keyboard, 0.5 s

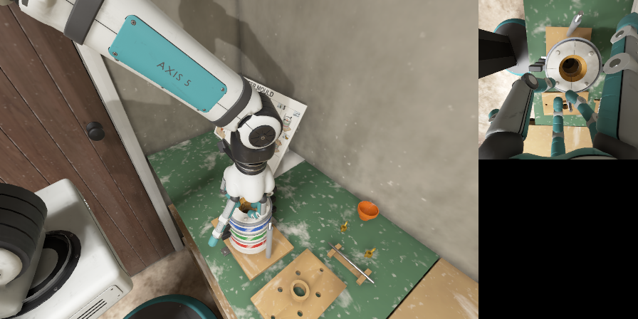R -9 437 335, -9 99 11, 94 12 -31, 26, tips 0 -21 146, 111 -36 131, 12 17 147, -12 17 147, -111 -36 131. Base. Camera 645, -4 66 75, 100 6 0

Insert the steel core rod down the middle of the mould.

> d64 f1 w4 k2 q41 j8
